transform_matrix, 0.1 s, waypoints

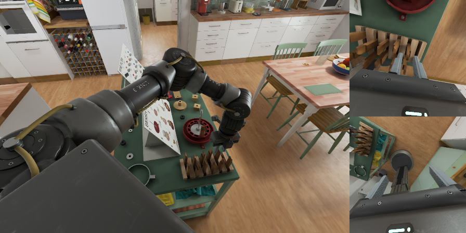R 322 -216 494, 0 0 -100, 0 -100 0, 110. L 538 117 118, 0 0 -100, 75 -66 0, 28. Base. Head 38 46. Camera 113 50 735, 54 43 -72, 62 -78 0
right matrix: 1.000 -0.002 0.000 0.322 -0.002 -1.000 0.002 -0.216 0.000 -0.002 -1.000 0.494; gripper: 0.110
left matrix: 0.658 0.753 0.003 0.538 0.753 -0.658 0.005 0.117 0.005 -0.001 -1.000 0.118; gripper: 0.028
base: 0.000 0.000 0.000
head: 0.670 0.810

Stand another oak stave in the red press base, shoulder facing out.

right matrix: 1.000 -0.002 0.000 0.321 -0.002 -1.000 0.002 -0.215 0.000 -0.002 -1.000 0.495
left matrix: 0.671 0.741 0.004 0.537 0.741 -0.671 0.003 0.117 0.005 0.001 -1.000 0.113
